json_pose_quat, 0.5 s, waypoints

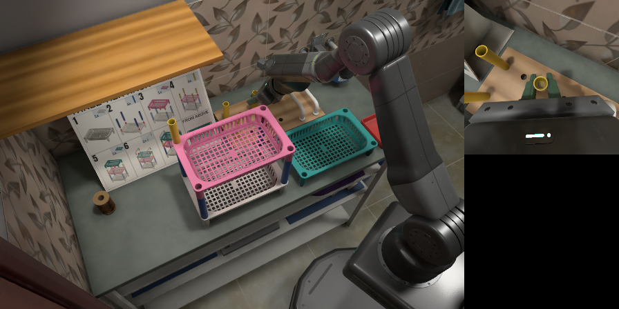R 718 -144 66, 62 13 -78, 20 -98 0, 19. Camera 189 515 1000, 38 -40 -83, -74 -67 -2
{"arm": {"position": [0.718, -0.144, 0.066], "rotation": [0.035, -0.938, -0.092, -0.333], "gripper": 0.019}}

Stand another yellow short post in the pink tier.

{"arm": {"position": [0.709, -0.125, 0.135], "rotation": [0.035, -0.935, -0.109, -0.335], "gripper": 0.001}}
